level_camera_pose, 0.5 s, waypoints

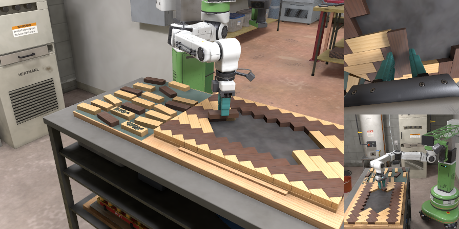R 179 526 1071, 0 100 0, 9 0 -100, 34. Base. Camera 618, -1 45 89, 100 2 0
R545632518500600500509500400034 B500500500

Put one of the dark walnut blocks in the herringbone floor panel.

R545632517500600500510500401026
